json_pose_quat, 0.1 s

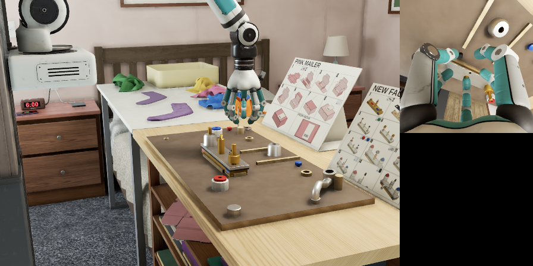R 614 -21 135, -1 0 -100, -45 -89 0, 55, tips 0 -35 146, 33 -11 146, 21 29 147, -21 29 147, -34 -11 146. Base. Camera 5 -1262 457, 34 90 -26, 93 -36 -2
{"arm": {"position": [0.614, -0.021, 0.135], "rotation": [0.001, -0.973, 0.229, 0.003], "gripper": 0.055, "thumb": [0.000, -0.035, 0.146], "index": [0.033, -0.011, 0.146], "middle": [0.021, 0.029, 0.147], "ring": [-0.021, 0.029, 0.147], "little": [-0.034, -0.011, 0.146]}, "base": [0.000, 0.000, 0.000]}

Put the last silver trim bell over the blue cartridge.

{"arm": {"position": [0.656, -0.046, 0.120], "rotation": [0.000, -0.973, 0.229, 0.000], "gripper": 0.056, "thumb": [0.000, -0.036, 0.146], "index": [0.034, -0.011, 0.146], "middle": [0.021, 0.030, 0.147]}}
